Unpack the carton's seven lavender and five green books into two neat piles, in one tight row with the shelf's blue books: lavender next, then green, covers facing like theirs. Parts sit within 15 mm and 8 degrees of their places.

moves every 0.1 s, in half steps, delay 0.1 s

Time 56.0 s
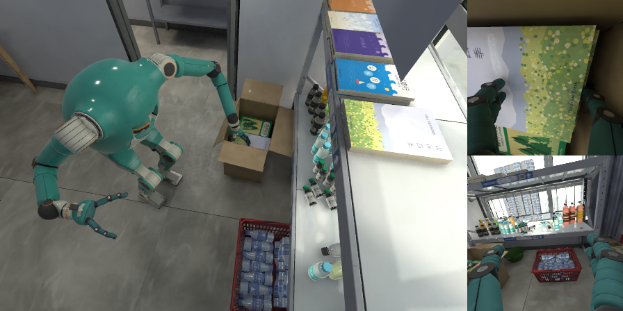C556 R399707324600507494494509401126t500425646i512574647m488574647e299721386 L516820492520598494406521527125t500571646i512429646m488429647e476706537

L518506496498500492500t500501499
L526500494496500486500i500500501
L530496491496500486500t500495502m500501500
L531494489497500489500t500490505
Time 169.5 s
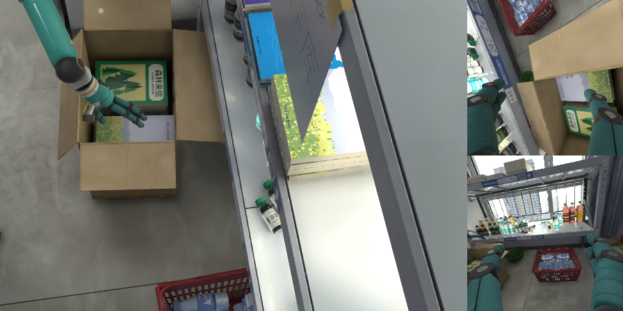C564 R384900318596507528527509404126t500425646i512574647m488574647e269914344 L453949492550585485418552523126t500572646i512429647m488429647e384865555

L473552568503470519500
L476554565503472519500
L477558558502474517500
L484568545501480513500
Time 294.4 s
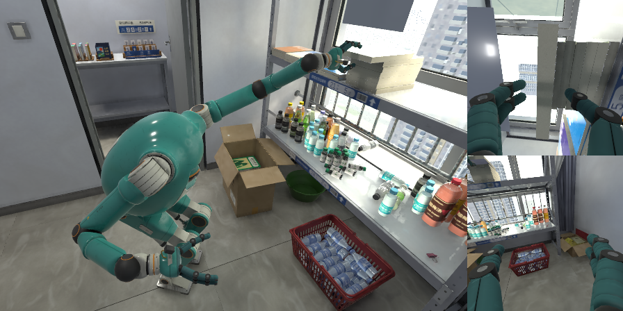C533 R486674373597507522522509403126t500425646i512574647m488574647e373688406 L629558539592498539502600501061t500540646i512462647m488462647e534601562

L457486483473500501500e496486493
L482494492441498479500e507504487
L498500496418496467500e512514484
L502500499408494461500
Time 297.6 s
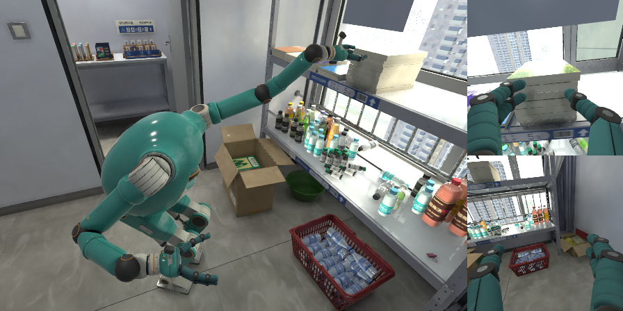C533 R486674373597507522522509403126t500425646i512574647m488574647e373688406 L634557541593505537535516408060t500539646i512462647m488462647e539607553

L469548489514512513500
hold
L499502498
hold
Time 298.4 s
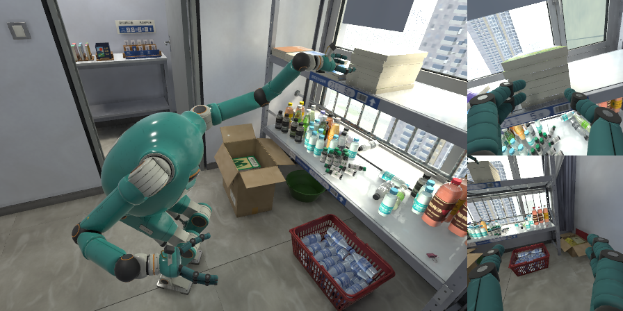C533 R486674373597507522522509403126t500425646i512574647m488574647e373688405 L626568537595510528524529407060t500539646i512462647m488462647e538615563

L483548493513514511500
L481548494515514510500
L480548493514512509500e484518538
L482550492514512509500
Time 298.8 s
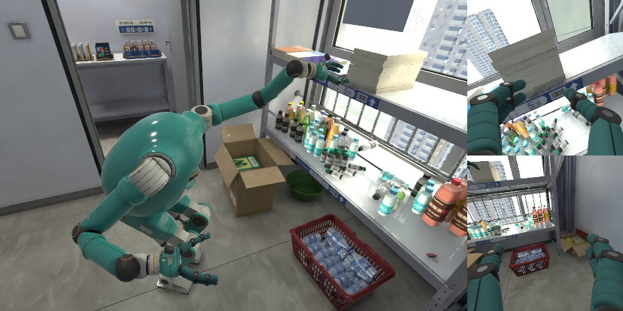C533 R486674373597507522522509403126t500425646i512574647m488574647e373688405 L622579536597514520513540409060t500539646i512462647m488462647e536621571

L483548493514514509500
L483550493514514509500
L482548492514514509500
L482548492514514509500
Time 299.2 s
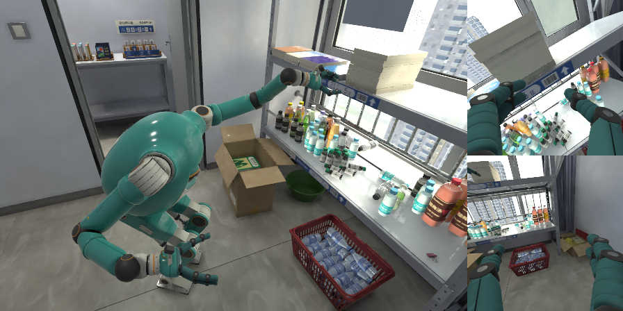C533 R486674373597507522522509403126t500425646i512574647m488574647e373688406 L617590534598518512502549413060t500539646i512462647m488462647e532625579

L481548494514514509500
L481548494515516508500e475504534
L482548492515516508500e473504535
L482548492514514506500e474504532
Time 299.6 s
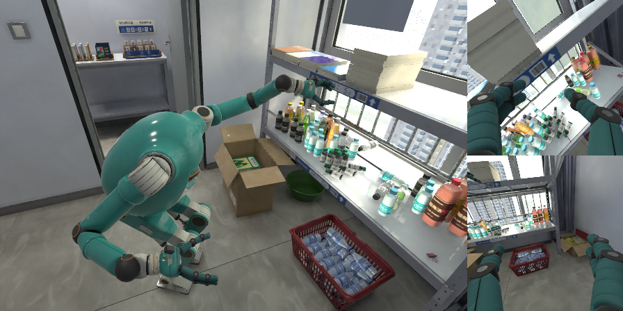C533 R486674373597507522522509403126t500425646i512574647m488574647e373688406 L613600532597523503489559420060t500539646i512462647m488462647e527627586

L483548493514514506500e475504529
L483550493514516506500
L481546494514516506500
L481548494514516506500
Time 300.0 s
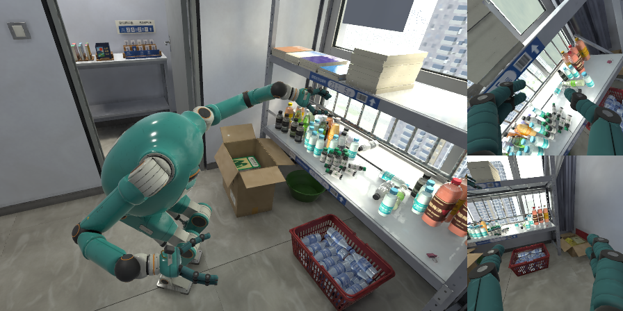C533 R486674373597507522522509403126t500425646i512574647m488574647e373688405 L609611530596527495478567429060t500539646i512462647m488462647e521628592

L482548492514516506500
L482548492516516505500
L482548492516516505500
L481550494514516504500
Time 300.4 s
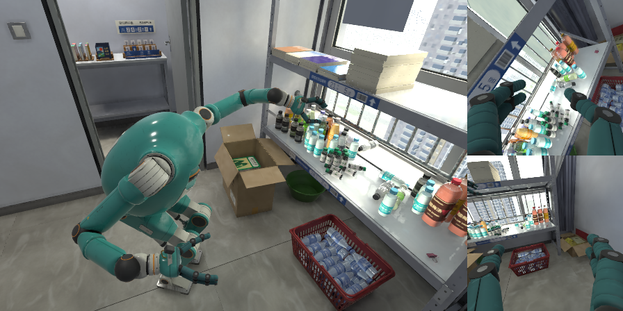C533 R486674373597507522522509403126t500425646i512574647m488574647e373688405 L605622528594531487468574440060t500539646i512462647m488462647e516628598

L481550494514516504500
L483548493515516503500
L483548493515516503500
L482548492515518503500
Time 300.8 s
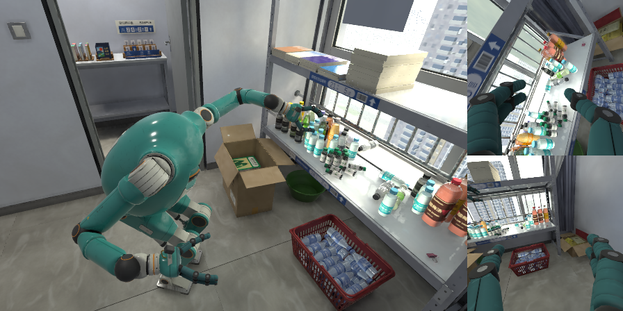C533 R486674373597507522522509403126t500425646i512574647m488574647e373688405 L600633527591535480460579453060t500539646i512462647m488462647e510627602

L480548493515518503500
L481548494515516503500
L483548493514516501500
L483548493516518500500
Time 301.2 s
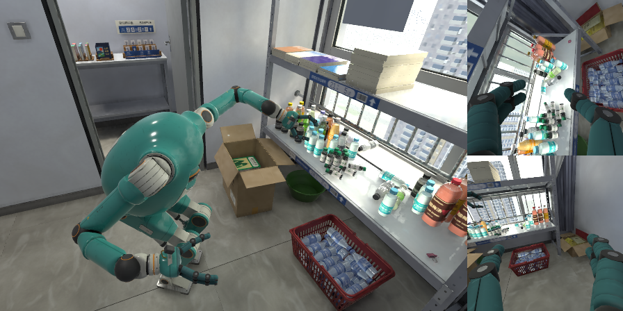C533 R486674373597507522522509403126t500425646i512574647m488574647e373688405 L595645525587540472453583470060t500539646i512462647m488462647e505625605

L482548492516518500500
L482548492514518501500
L483548493514518501500
L481548494514518501500
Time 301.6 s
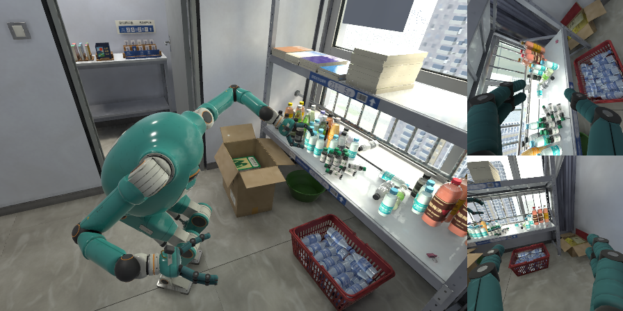C533 R486674373597507522522509403126t500425646i512574647m488574647e373688405 L592654523584543466450585485060t500539646i512462647m488462647e503625606

L480548493514518501500
L482548492515518499500
L482548492515518499500
L482548492515520499500
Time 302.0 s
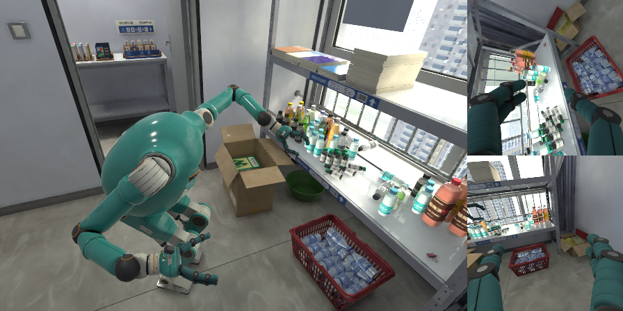C533 R486674373597507522522509403126t500425646i512574647m488574647e373688405 L588665521579547460449586502060t500539646i512462647m488462647e502625607

L483548493513520500500e500502500
L483550493513518500500e504504498
L482548492514518497500
L480548493515520499500
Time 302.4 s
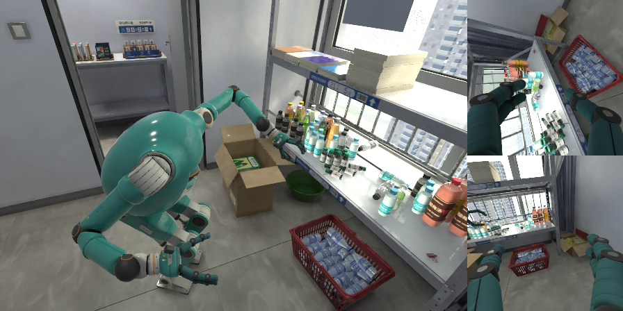C533 R486674373597507522522509403126t500425646i512574647m488574647e373688406 L583676519573551454452586518060t500539646i512462647m488462647e502626607

L483546493513518500500
L489530497508512498500
hold
hold
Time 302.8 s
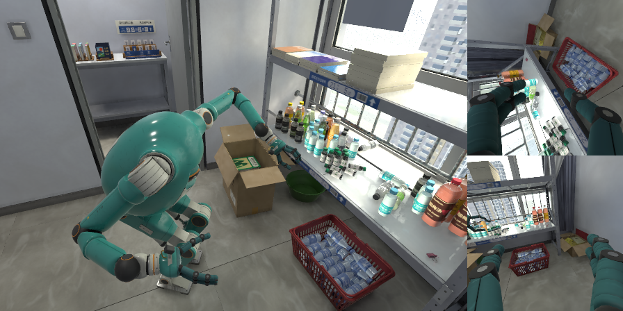C533 R486674373597507522522509403126t500425646i512574647m488574647e373688406 L580685518568554450457584532060t500539646i512462647m488462647e502629607

hold
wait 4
R500496500 L500496500
R501484502e494482494 L502484499e493512504
R500472500e492468493 L501470497e488522507
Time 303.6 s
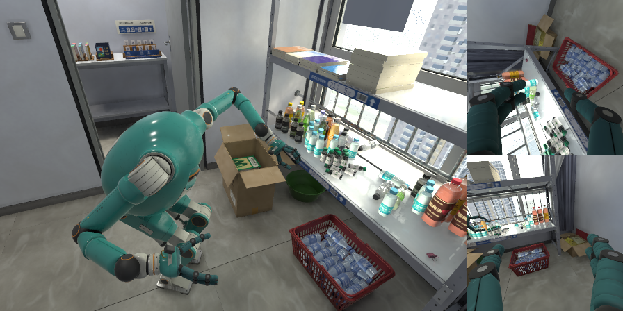C533 R486674373597507522522509403126t500425646i512574647m488574647e372687405 L580684518568554450457584532060t500539646i512462647m488462647e502630608

R500472500e493466495 L497472499501500502500e488528507
R500484500e495476496 L499486498e488538504
Re496490497 Le492538502
L500502500
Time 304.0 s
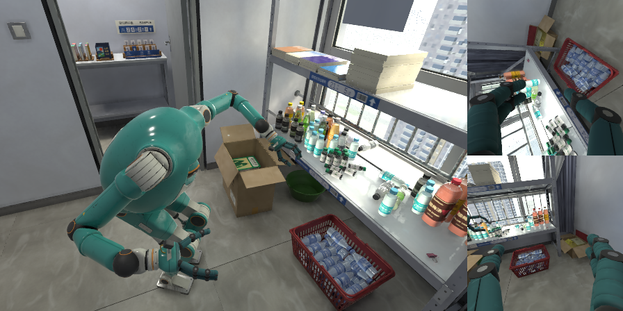C533 R486669373597507522522509403126t500425646i512574647m488574647e371682404 L580679518568554450456584532060t500539646i512462647m488462647e499635609

hold
hold
hold
B500501500
B499504500
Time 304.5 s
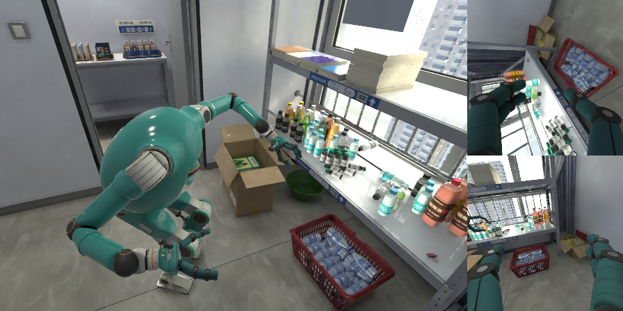C533 R486669373597507522522509403126t500425646i512574647m488574647e371681404 L580679518568554450456584532060t500539646i512462647m488462647e499637609

B497508500
B495512501
B493516501
B492520501
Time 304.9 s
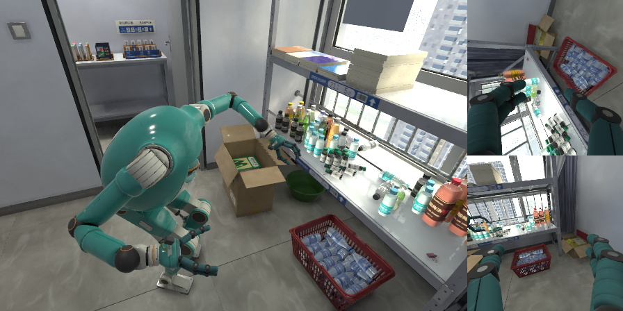C533 R485669378597507522522509403126t500425646i512574647m488574647e371681407 L579679522568554451456584532060t500539646i512462647m488462647e498637612

B491523500
B489526501
B488529501
B487532501
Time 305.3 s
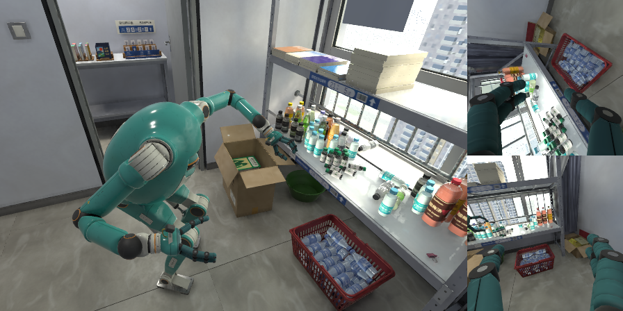C533 R483669389597507523522509403126t500425646i512574647m488574647e369681418 L577679534568554451456584532060t500539646i512462647m488462647e496637623

B487534501
B486535501
B485536501
B485537501
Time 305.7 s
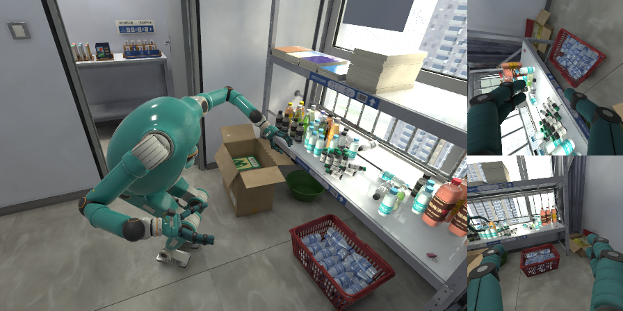C533 R481669405597507523522509403126t500425646i512574647m488574647e366681433 L573679551568554451456584532060t500539646i512462647m488462647e493637639

B485537502
B485537502
B485537501
B486536501
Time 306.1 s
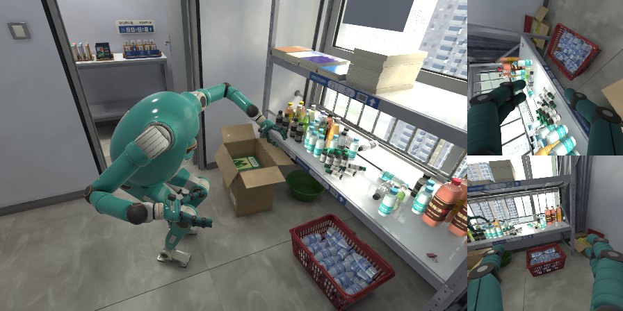C533 R478669423597507523523509403126t500425646i512574647m488574647e363681450 L570679569569554451456584531060t500539646i512462647m488462647e488637657

B487534501
B487532501
B488529501
B489526501
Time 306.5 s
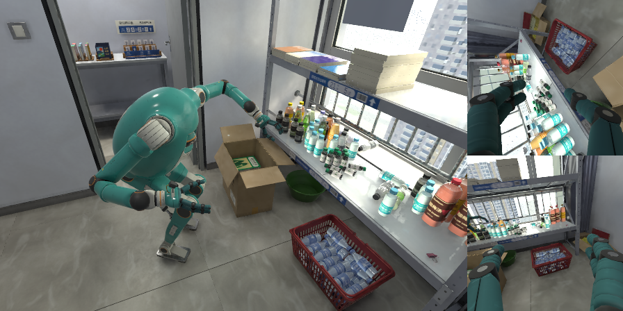C533 R475669439597507524523509403126t500425646i512574647m488574647e360681466 L567679585569554451456584531060t500539646i512462647m488462647e485637673

B491523501
B492520501
B493517501
B495513500
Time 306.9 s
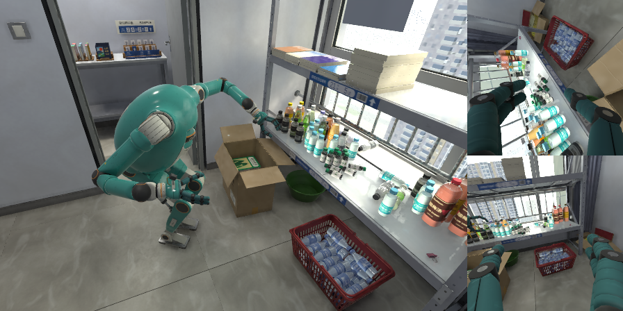C533 R473669450597507524523509403126t500425646i512574647m488574647e358681477 L564679596569554452456584531060t500539646i512462647m488462647e482637684

B497509500
hold
hold
hold
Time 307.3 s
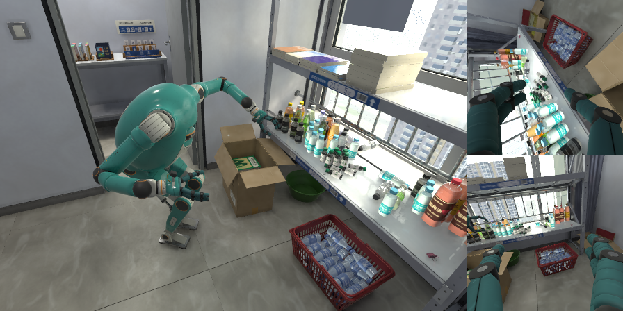C533 R472669453597507524523509403126t500425646i512574647m488574647e357681482 L564679600569554452456584531060t500539646i512462647m488462647e481637689

hold
hold
L479524529504488507500t500504500i500496500m500496500
L459550559508478514500t500513500i500487500m500487500
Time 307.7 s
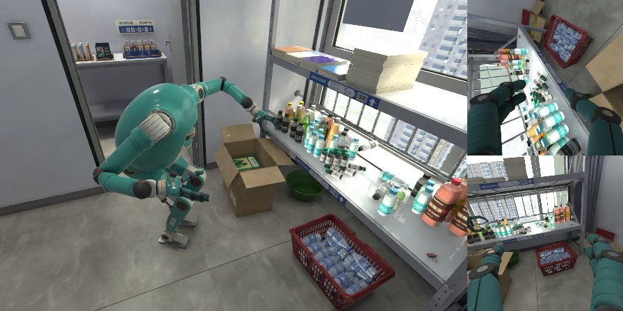C533 R472669453597507524523509403126t500425646i512574647m488574647e357681481 L563680600569554453455584531060t500539646i512462647m488462647e481637688

L450558568509474516500t500520500i500479500m500480500
L453558569509474516500t500525500i500478500m500477500
L453558569509474516500t500521500i500482500m500478500
L452558567508474519500i500486499m500486499
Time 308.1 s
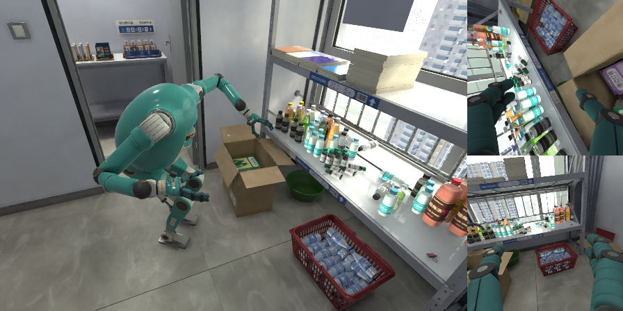C533 R472669453597507524523509403126t500425646i512574647m488574647e357681481 L553693616569566470439575526106t500563646i512440647m488439647e474633692

L453558569508474519500t500506499
L453560569505474518500
L453560569505472518500i500498500
L453558569504472520500
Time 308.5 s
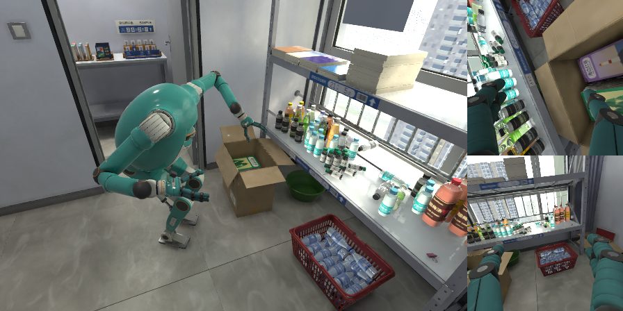C533 R472669453597507524523509403126t500425646i512574647m488574647e357681481 L542707631563576486425565515125t500572646i512430646m488429647e468629694

L453558569503474519500
L453560569501474520500
L453560569501474520500
L453560569501474518500
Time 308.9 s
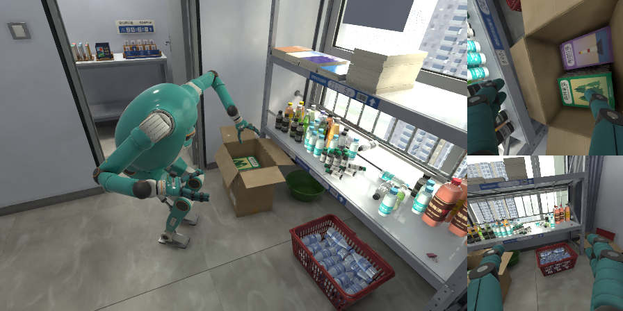C533 R472669453597507524523509403126t500425646i512574647m488574647e357681481 L531720647553585500415553500126t500572645i512429647m488429646e464629696

L453560569499474519500
L455558568497474520500
L458560566496476518500
L463566558498478517500
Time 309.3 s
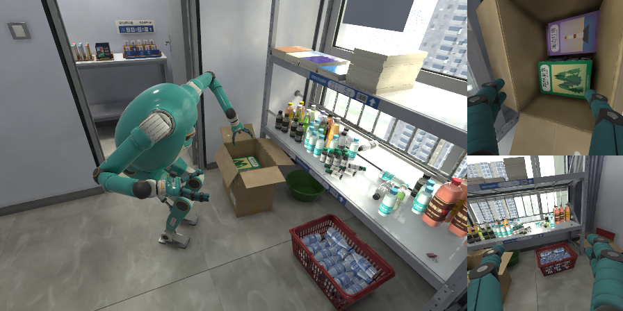C533 R472669453597507524523509403126t500425646i512574647m488574647e357681481 L521734662539592507410540482126t500572645i512429647m488429646e459630697

L474574544499484514500
L485580526499490510500
L493588513497496506500
L500592504498500505500
